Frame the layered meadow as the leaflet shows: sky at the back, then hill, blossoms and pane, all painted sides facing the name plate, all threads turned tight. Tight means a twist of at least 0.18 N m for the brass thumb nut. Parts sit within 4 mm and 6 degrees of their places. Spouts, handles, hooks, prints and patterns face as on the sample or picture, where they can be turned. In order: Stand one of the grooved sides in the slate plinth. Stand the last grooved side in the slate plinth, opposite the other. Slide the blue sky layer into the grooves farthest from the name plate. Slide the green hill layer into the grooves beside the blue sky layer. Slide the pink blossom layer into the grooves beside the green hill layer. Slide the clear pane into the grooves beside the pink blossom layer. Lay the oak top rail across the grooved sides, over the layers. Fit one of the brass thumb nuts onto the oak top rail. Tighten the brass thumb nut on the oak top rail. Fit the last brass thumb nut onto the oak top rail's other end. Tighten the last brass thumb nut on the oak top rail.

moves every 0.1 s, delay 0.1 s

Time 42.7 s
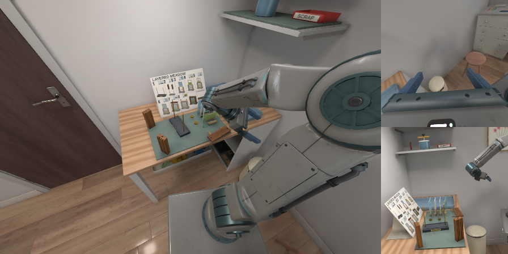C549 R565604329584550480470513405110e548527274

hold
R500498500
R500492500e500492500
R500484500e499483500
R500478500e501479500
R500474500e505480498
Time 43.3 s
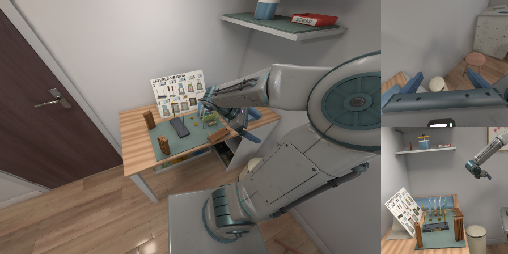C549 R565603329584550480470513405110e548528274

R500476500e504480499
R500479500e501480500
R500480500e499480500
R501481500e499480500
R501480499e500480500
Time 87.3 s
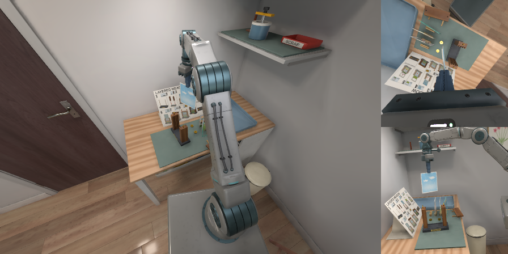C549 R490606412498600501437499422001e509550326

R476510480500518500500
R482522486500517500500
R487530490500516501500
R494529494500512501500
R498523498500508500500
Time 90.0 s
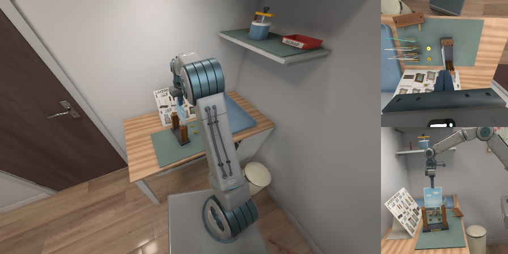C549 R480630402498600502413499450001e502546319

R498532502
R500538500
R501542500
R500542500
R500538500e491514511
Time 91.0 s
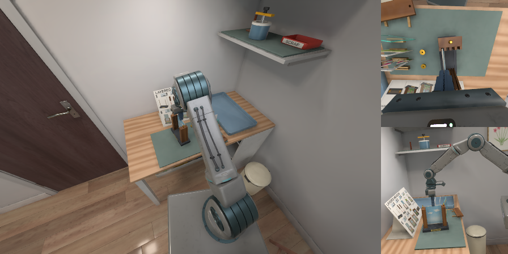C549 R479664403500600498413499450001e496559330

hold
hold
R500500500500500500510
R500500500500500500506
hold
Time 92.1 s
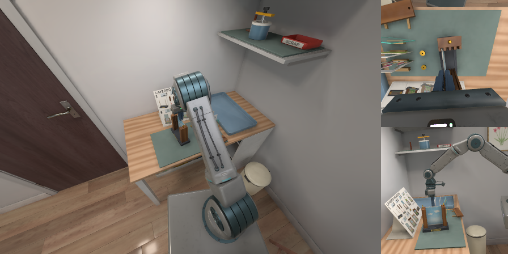C549 R479664403501600497412499452004e495559330

R504459499494515498500
R507458500493516498500
R510462501493517498500
R512467502493517498500
R515473503493517499500
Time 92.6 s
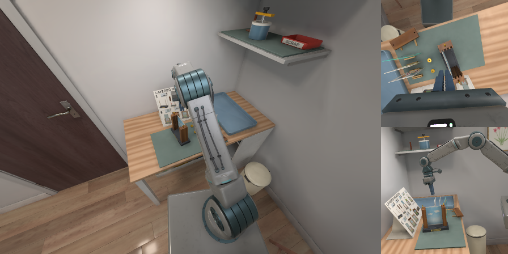C549 R483641404503599485402500481004e497556329

R518479503492517500500
R521483504492517500520
R523489506493517500500
R525494506493517501500
R528499507493517501500
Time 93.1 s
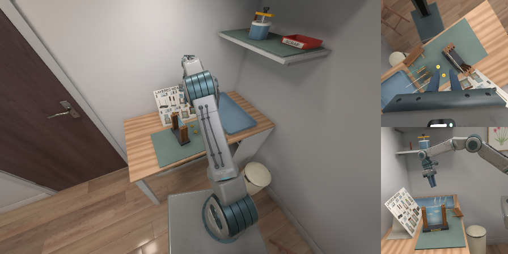C549 R492632406497596473401500511024e502560334

R531503508493517502500
R532505508493517502500
R533506509493517503500
R532507509494517503500
R532507509494518503500
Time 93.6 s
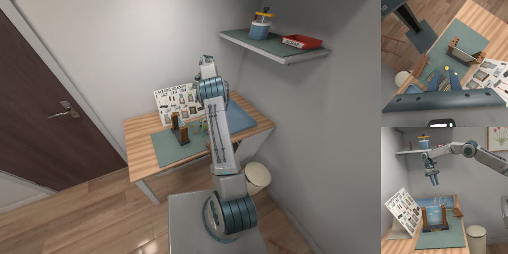C549 R511633410482591463411500545024e514568344

R529509508494518504500
R527512508494517505500
R524517508495517505500
R520522508495517505500
R516527506495517505500
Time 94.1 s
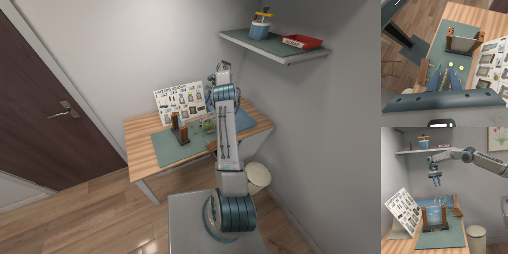C549 R524639414464585462428501570024e528578350

R513532505496517506500
R508537504497517506500
R505539504497516505500
R502533503498512504500e505511504
R501524501499508503500e502508504
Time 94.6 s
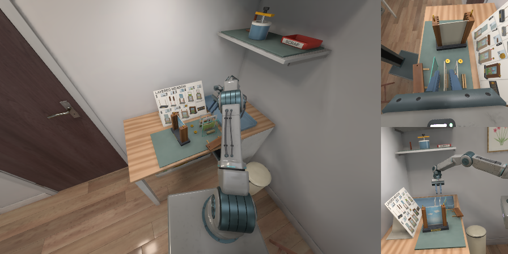C549 R530657417445578470454501589024e537587353

R499512500499504502500
R500504500
hold
hold
hold
R501506499
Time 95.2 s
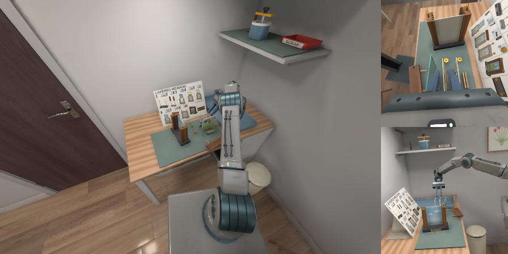C549 R530664417440576473460501592024e538590354

R502512497
R501514497
R501512499
R500507500
hold
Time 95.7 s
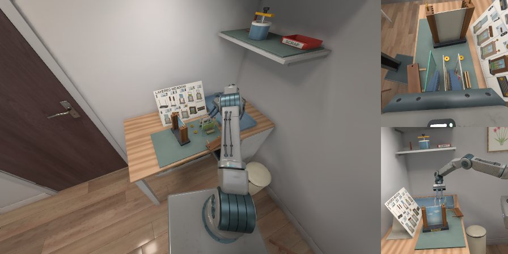C549 R531670416441576473460501592024e538591355

R500500499
R500500499500501500476
R500500500
hold
hold
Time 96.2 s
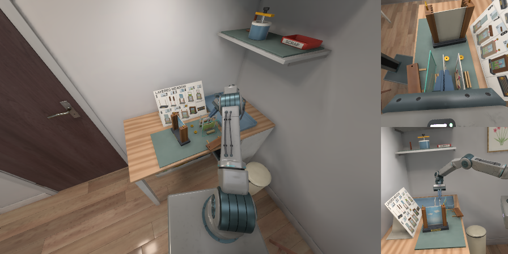C549 R531670416440576474461501592001e538591355

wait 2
R500490501
R499478502
R499465502501505500500
R498457502501510500500
R495452501500514499500
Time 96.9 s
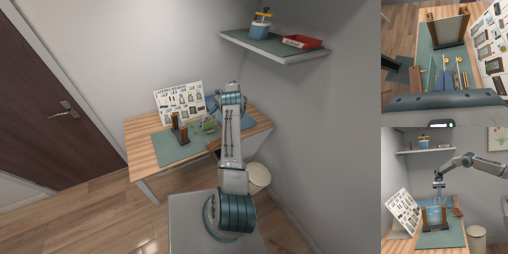C549 R531664417440576474462501592001e538586353

R492453500499516499500
R488457499500517500500
R484462498500517500500e483462476
R480467496500517500500
R476472495500518499500
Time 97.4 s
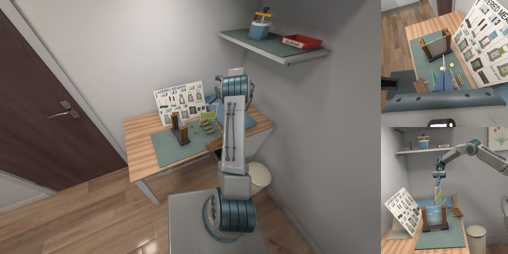C549 R525638417436577494493501600001e532565342

R473476493500518499500
R470479492500517500500
R468481492500517500500
R467483492500517499500
R467483491500517499500
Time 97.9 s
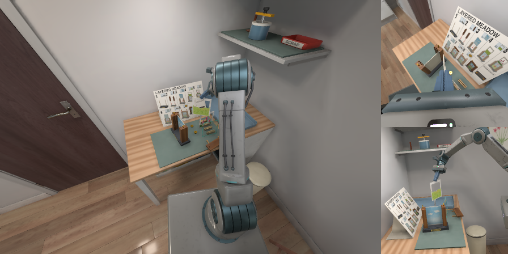C549 R510625414439578515526501597001e522547326

R467483491500517499500
R467483492500517500500
R468483491499517500500
R468483491499518499500
R468483491500518499500
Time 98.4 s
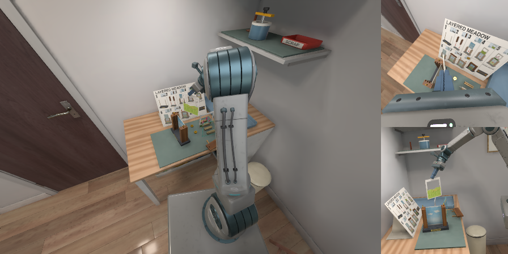C549 R492616409449579533555501583001e513536308

R469487491500517500500
R473493492500517500500
R480506495500517500500
R486517497499516500500
R493521499499512500500
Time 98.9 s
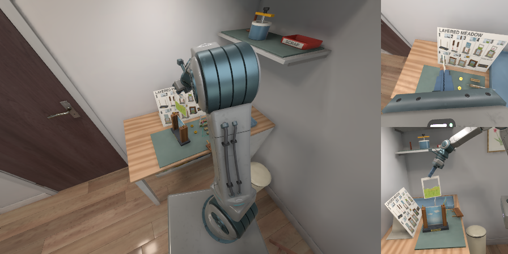C549 R477612405464580548579500561001e507532295

R498519500500508499500
R500513499500504500500
R500508499
hold
hold
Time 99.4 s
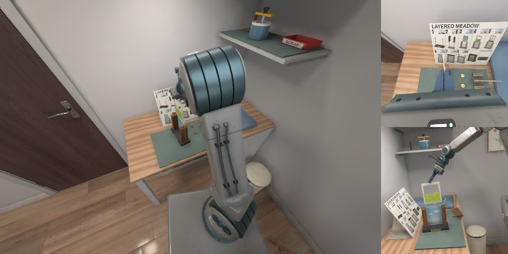C549 R475620405471580552587500550001e503533296

hold
hold
hold
R501508500
R500516499500501500500
R500517499
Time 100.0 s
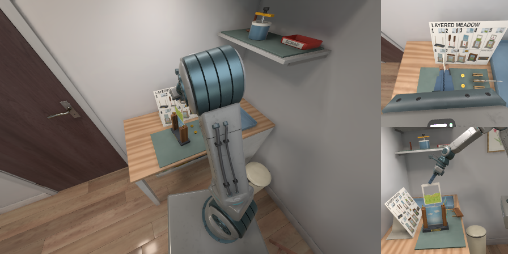C549 R475623405471581552587500550001e503533296

R499512499
R500507502
R498505503
R498505503
R499505501
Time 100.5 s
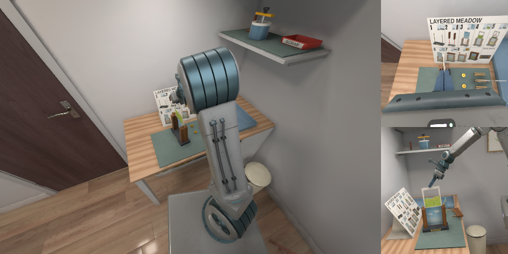C549 R475628405471581552587500549001e502535299

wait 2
R500500500
hold
R500501500
R502507497502499501500e503500501
R504515495504499502500e510499503
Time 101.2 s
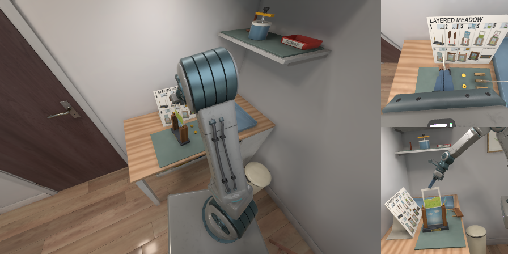C549 R474629405471581552587500549001e502535300

R504524495503500502500e513501510
R502530497e512505518
R500534499
R500536500
R500537499e495514522
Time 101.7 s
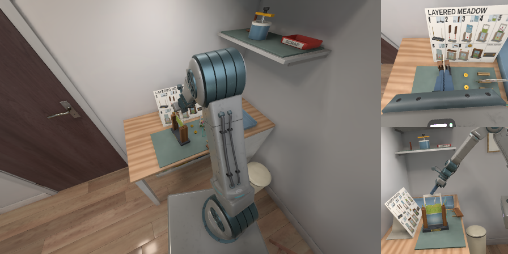C549 R475643403469578555587500549001e508537307

R500539499
R498534500
R499525501
R501516500
R501511500
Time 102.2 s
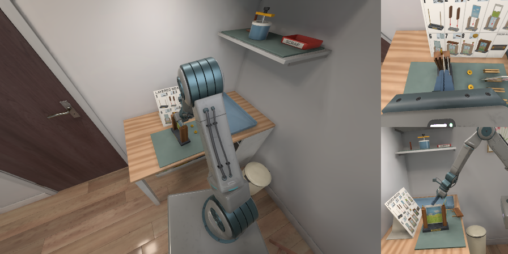C549 R475661403469578554587500550001e500545317

R500507500
R500503500
hold
hold
hold
R500500500500500500510
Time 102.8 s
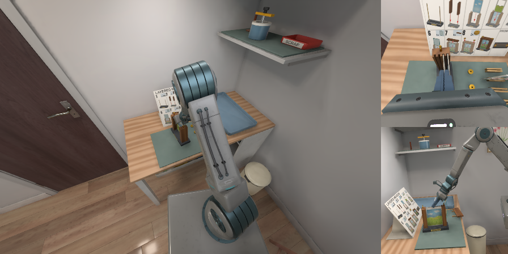C549 R476664403469578555587500550001e497547318

R500500500500500500506
R500500500
hold
R500500500
hold
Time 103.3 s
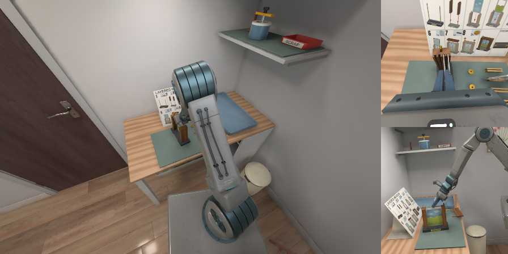C549 R475664403469578555587500550004e497547318

hold
R500490499499496500500
R499479499499492499500
R502471501499490499500
R503471502498489499500e522488492
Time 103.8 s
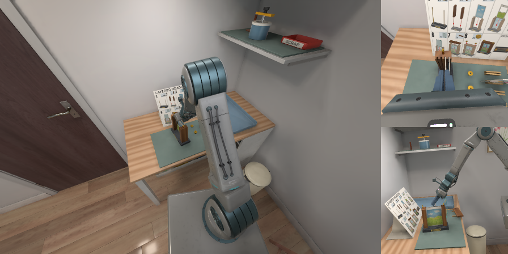C549 R475660403466578552584500555004e503544317

R505472503498487498500
R509474503497484498500
R515477506497483498500
R522484510497482497500
R526490513498482496500
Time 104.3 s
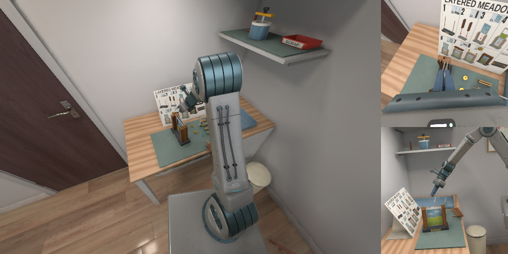C549 R480645405455582536564501577004e510541314

R529496515498482497500
R531500516498482497521
R532501517498482497500
R532500517499482497500
R533500516499483497500
